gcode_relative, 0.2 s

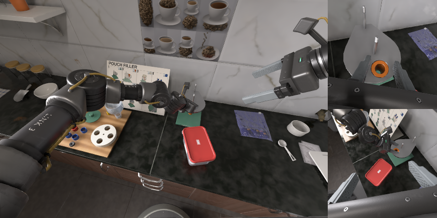R 428 -261 466, 41 49 -77, 83 -55 9, 110. L 628 -162 181, 55 -56 -62, -71 -70 0, 49. Base. Camera 129 -2 709, 66 -1 -75, -1 -100 0

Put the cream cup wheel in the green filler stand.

T2 G91 G1 X-6.4 Y12.3 Z29.0 A1.0 B1.0 C0.3 S75.7
